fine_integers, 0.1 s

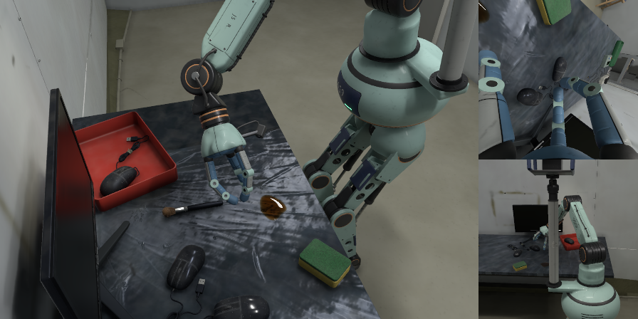R 503 408 910, -11 70 -70, 38 68 62, 66, tips 0 -100 138, 10 6 147, -10 6 147. Camera 632 981 1544, -17 -72 -67, -97 24 -2
50276,40786,90973,-4594,-26447,-10654,6580,0,-9962,13823,1007,601,14664,-983,569,14695

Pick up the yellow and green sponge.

46845,44401,90992,-6193,-24883,-9559,6455,0,-9772,13913,1020,599,14661,-978,555,14697
